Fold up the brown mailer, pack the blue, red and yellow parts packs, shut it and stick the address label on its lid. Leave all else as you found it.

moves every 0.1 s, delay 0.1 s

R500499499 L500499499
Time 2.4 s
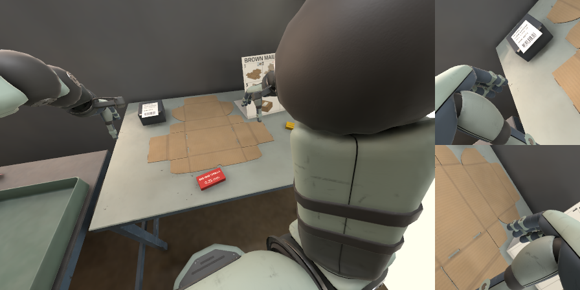C548 R534571358500600500460500592081t513490603i518589604m503590605r489590602e525504275 L424573338501600499539499408080t513510603i518411604m503411605r489410602e426510246 E477548

R500497499 L500497499
R500492499e500493502 L501492499e500493502
R501484499e500485502 L501485499e500485502
R501478499e500479501 L501478499e500480501
R500473499e501478500 L500473498e501479501
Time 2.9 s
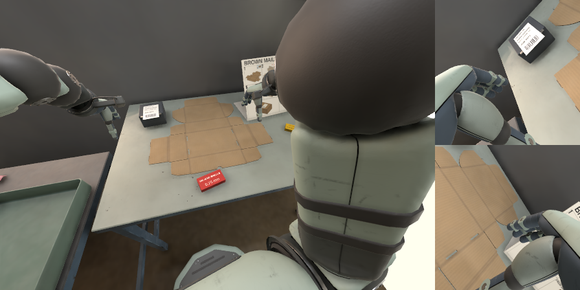C548 R534571358500600500460500592081t513490603i518589604m503590605r489590602e525505275 L424573338501600499539499408080t513510603i518411604m503411605r489410602e426511246 E477548

R500473499e501478500 L500473499e501478501
R500477499e500479501 L500477499e501479502
R501480499e500480502 L500480499e500480502
R500479499e500480502 L500478499e500480501
R500479498e500480501 L501478499e500480502
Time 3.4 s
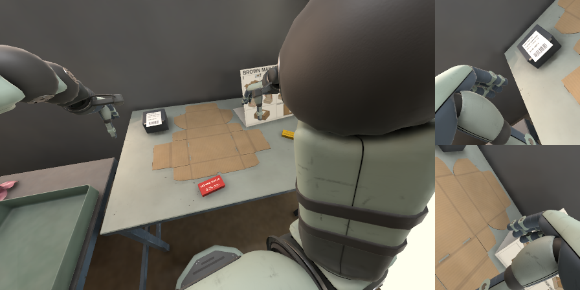C548 R534569358500600500460500592081t513490603i518589604m503590605r489590602e525505275 L424572338501600499539499408080t513510603i518411604m503411605r489410602e426510246 E477548

R500479498e500480501 L501479499e500480502
R501479499e500480502 L500480498e500480502
R501479499e500480502 L500479499e500480502
R500483499e499480503 L500482499e499481502
R500489499e498484504 L501489499e498485503
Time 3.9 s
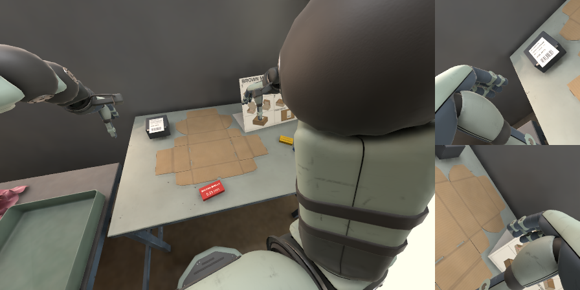C548 R534570358500600500460500592081t513490603i518589604m503590605r489590602e525505275 L424571338501600499539499408080t513510603i518411604m503411605r489410602e426510246 E477548

hold
L500499499
hold
hold
hold
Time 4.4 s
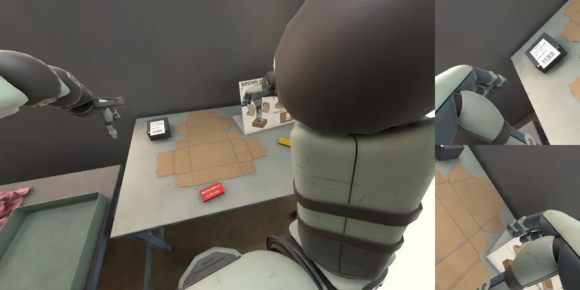C548 R534571358500600500460500592081t513490603i518589604m503590605r489590602e525504275 L424573338501600499539499408080t513510603i518411604m503411605r489410602e426510246 E477548

hold
R499501501500499499500
R497506505500498498500
R494513510499496497500e503503513
R491519514498494495500e507503518
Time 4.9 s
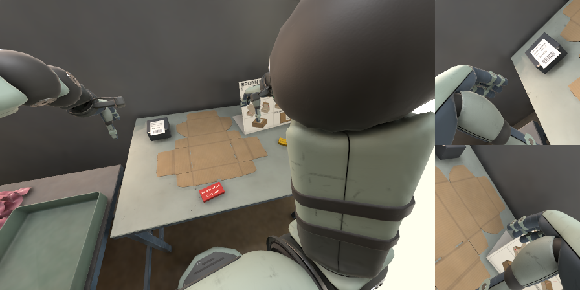C548 R533573360502600500459501591081t513490603i518589604m503590605r489590602e524505277 L424573338501600499539499408080t513510603i518411604m503411605r489410602e426510246 E477548

R487525518498491494500e507506523
R483530522499490494500e506509528
R478534524499489494500e508512531
R474536525500488494500e509515534
R470538526501488496500e510518536
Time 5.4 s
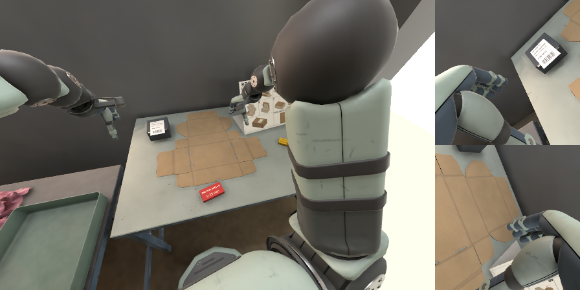C548 R524589371513599497444509582081t513490603i518589604m503590605r489590602e528508289 L424573338501600499539499408080t513510603i518411604m503411605r489410602e426510246 E477548

R466537526502488498500e512522538
R465536525503490499500e513525538
R465533525503492501500e514529537
R468529525504494502500e516532536
R474525526504498503500e518534533
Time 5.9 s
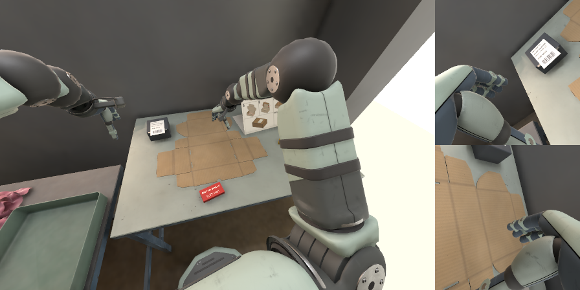C548 R507608386515599503430508571081t513490603i518589604m503590605r489590602e535520308 L424573338501600499539499408080t513510603i518411604m503411605r489410602e426509246 E477548

R482520526503502504500e518535530
R492517526502505505500e519537527
R503515525502507504500e520536522
R515513524500510504500e520535519
R524513522498512503500e519535516
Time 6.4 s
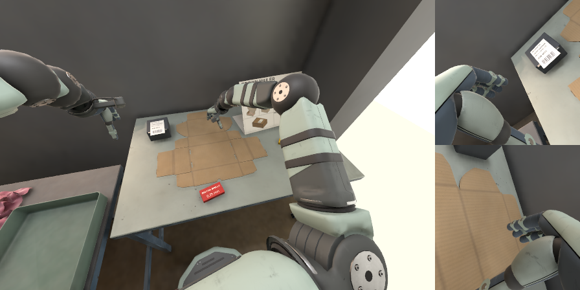C548 R502618400509599506435501576081t513490603i518589604m503590605r489590602e545538322 L424573338501600499539499408080t513510603i518411604m503411605r489410602e426509246 E477548

R531514518497513502500e519532512
R536514514496513502500e518529509
R537513510496512501500e515526507
R536514505495511501500e513523505
R533512502495509501500e511519503
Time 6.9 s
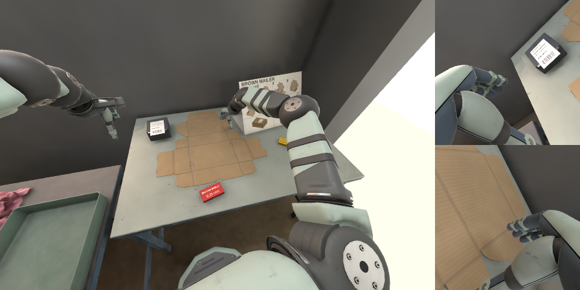C548 R519626409505600497454505589081t513490603i518589604m503590605r489590602e556553328 L424573338501600499539499408080t513510603i518411604m503411605r489410602e426509246 E477548

R528509500496508500500e508515502
R520507498497506500500e505510501
R512504498498504500500e501507501
R505501498
hold
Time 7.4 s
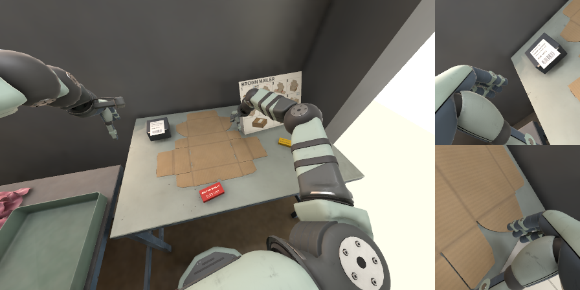C548 R531631409504599490465510593081t513490603i518589604m503590605r489590602e562559329 L424573338501600499539499408080t513510603i518411604m503411605r489410602e426510246 E477548

hold
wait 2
R499498497
hold
R500498497
hold
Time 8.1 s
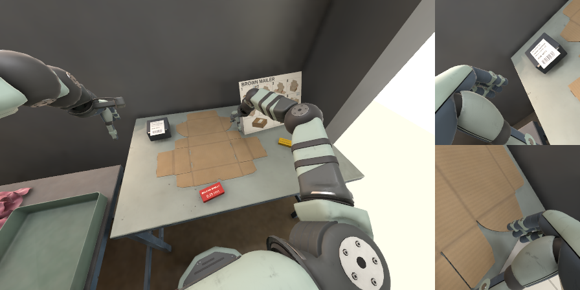C548 R531631409504599490465511593081t513490603i518589604m503590605r489590602e562559329 L424573338501600499539499408080t513510603i518411604m503411605r489410602e426509246 E477548

hold
hold
L501502499
L508511501500498500500
L521527504499495501500e509509521
L536545506499493502500e514515533
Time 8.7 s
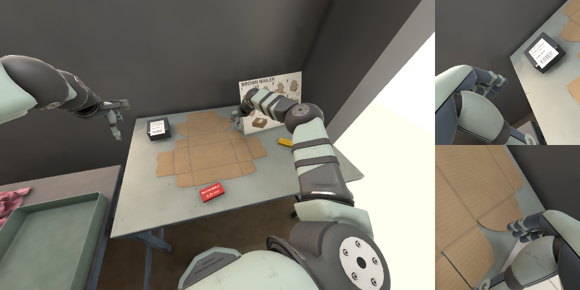C548 R531631408504599490465510593081t513490603i518589604m503590605r489590602e562559329 L427577338501600499541499409080t513510603i518411604m503411605r489410602e426510247 E477548

R500499499 L551561504499493502500e520522542
L565572497501494501500e525529547
L575576487503496500500e529536549
L582572477505499497500e532541546
L584563468506502494500e532544539
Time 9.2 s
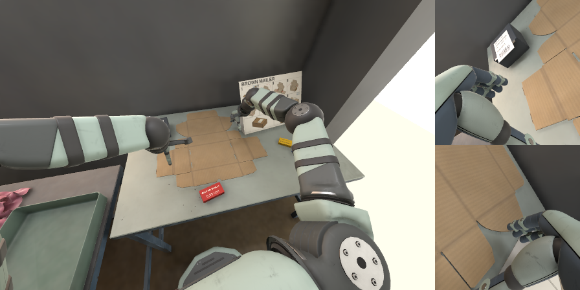C548 R531631408504599490465511593081t513490603i518589604m503590605r489590602e562559328 L459611336499600500550501414080t513510603i518411604m503410605r489410602e437522267 E477548

L580550463506504490500e531543531
L571535463506505488500e526537523
L555522468504504489500e521529515
L535512477502503492500e513519508
L516505489501502496500e505510504
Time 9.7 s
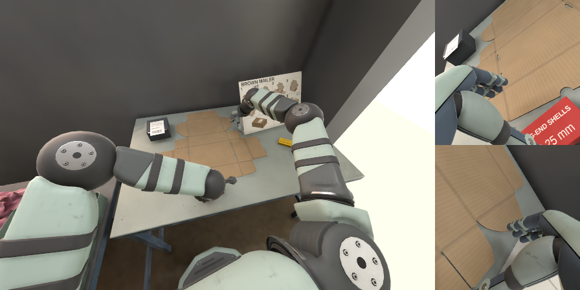C548 R531631408504599490465511593081t513490603i518589604m503590605r489590602e562558328 L496632319516598508544500410080t513510603i518411604m503410605r489410602e452541282 E477548

L504500496
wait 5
L499499498
hold
L499499498
hold
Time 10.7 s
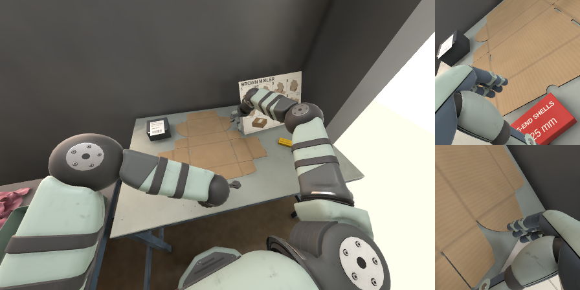C548 R531631408504599490465511593081t513490603i518589604m503590605r489590602e562559328 L498633318518598509543500410080t513510603i518411604m503410605r489410602e454544283 E477548

hold
L501513499t500498501i500502501m500502500r500503500
L503526499500499500500t500496501i500505501m500505500r500505500
L504532499t500496501r500505500
L502530499t500495500i500505500m500505500r500505500
L500523499t500494501i500502500m500501500
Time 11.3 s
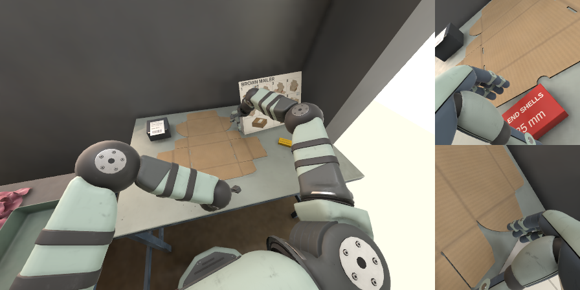C548 R531631408504599490465511593081t513490603i518589604m503590605r489590602e562559328 L499643318518598509544500410078t513506604i518416605m503415605r490415602e457550285 E477548

L499514498t500486501i500506501m500503500
L500506498t500498500i500501500m500501500
Lt500503499i500499500m500502500
hold
hold
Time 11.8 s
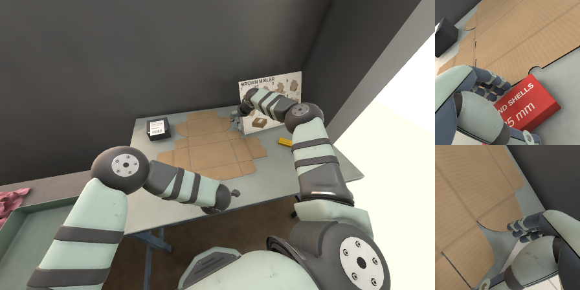C548 R531631408504599490465511593081t513490603i518589604m503590605r489590602e562559328 L499649318518598509544500410070t513501605i518419606m503418605r490418602e459555286 E477548

L499499499t500496500i500504500m500503500r500503500
Lt500494500m500505500r500505500
Lt500494500i500504500m500505500r500505500
Lt500494500i500504500m500505500r500505500
Lt500494500i500504500m500505500r500505500
Lt500494500i500504500m500505500r500505500
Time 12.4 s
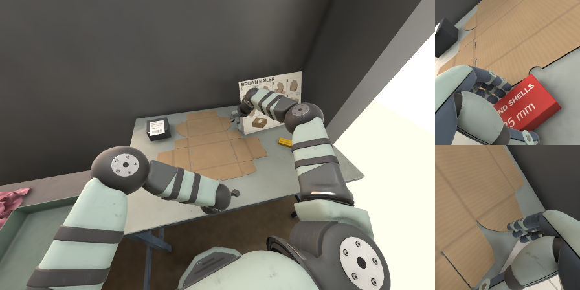C548 R531631408504599490465511593081t513490603i518589604m503590605r489590602e562559328 L499649318518598509544500410060t513496604i518423606m504424605r490423602e459555286 E477548

Lt500495500i500504500m500505500r500505500
Lt500495500i500504500m500505500r500505500
Lt500495500i500504500m499500500r500505500
Lt499500500i500504500m500499500r500499500
Lt500497500i500501500m500501500r500501500
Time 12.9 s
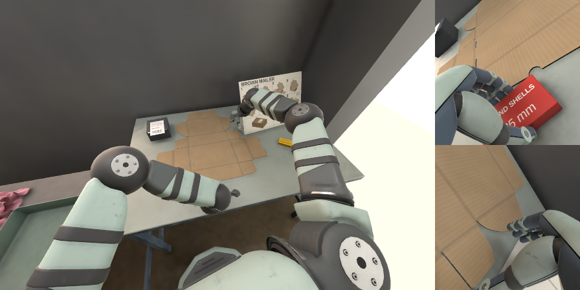C548 R531631408504599490465511593081t513490603i518589604m503590605r489590602e562559328 L499649318518598509544500410050t513491604i518429606m503429605r490430602e459554286 E477548

Lt500490500i500504500m500504500
Lt501483498i500507499m500506499
Lt501482497i500509499r500502500
Lt501482497i500510499m500506499r500503500
Lm500507499
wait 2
L495480500501502500500
